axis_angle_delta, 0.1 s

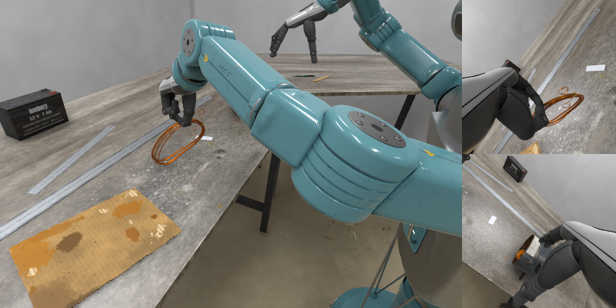R 555 -137 236, 0 0 -100, 100 0 0, 96, tips 15 -12 123, 21 106 124, 4 106 125. L 706 209 129, 5 -2 -100, -95 31 -6, 0, tips 17 -39 106, 19 -51 108, 6 -45 63. Camera 379 648 405, 34 -77 -54, -90 -44 5

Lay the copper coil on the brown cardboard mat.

right position: 0.0 0.0 0.0
left position: 1.1 5.4 0.0; rotation: 0.05 0.03 1.00 9.0; gripper: 0.0; thumb: 0.1 -0.4 -0.2; index: 0.1 0.5 -0.3; middle: 0.0 0.0 0.0
